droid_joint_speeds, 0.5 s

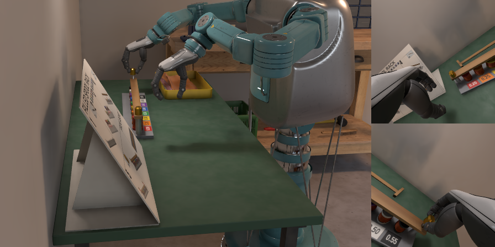R joints 83 59 -81 120 34 -75 77, 560 -267 111, 16 -3 -99, 97 -17 16, 14, tips 15 30 124, 22 60 126, 4 59 125. L joints 90 55 -80 133 46 -93 86, 490 215 151, 6 1 -100, -98 -21 -6, 47, tips 15 -16 125, 21 -78 125, 5 -78 126. Torso joints 231. Base. Camera 691 1512 535, -18 -92 -34, -98 18 3

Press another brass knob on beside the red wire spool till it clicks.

[-0.04, 0.02, 0.00, 0.01, -0.05, 0.05, 0.05, 1.00, 0.002, 0.001, 0.000, 0.000, 0.000, 0.000, 0.000, 0.000, 0.000, 0.00, 0.00, 0.00, 0.00, 0.00, 0.00, 0.00, 0.51, 0.000, 0.000, 0.000, 0.000, 0.000, 0.000, 0.000, 0.000, 0.000, 0.000, 0.000, 0.000, 0.000]
